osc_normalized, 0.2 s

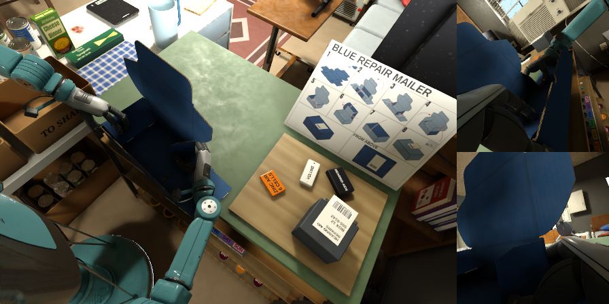R 522 -95 16, 12 89 -44, 93 5 37, 44, tips 24 21 124, 21 82 126, 4 78 125. L 420 108 64, 4 -20 -98, -54 82 -19, 52, tips 17 -20 127, 21 -82 129, 5 -92 126. Base. Camera 244 -395 720, 45 23 -86, 59 -80 9

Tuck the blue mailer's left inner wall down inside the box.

[0.000, 0.000, 0.000, 0.000, 0.000, 0.000, -0.04, 0.000, 0.000, 0.000, 0.000, 0.000, 0.000, 0.000, 0.000, 0.000, 0.014, 0.006, -0.001, 0.022, -0.032, -0.139, 0.40, -0.004, -0.009, -0.007, 0.000, 0.024, -0.010, 0.000, 0.026, -0.007, 0.000, 0.000, 0.000]
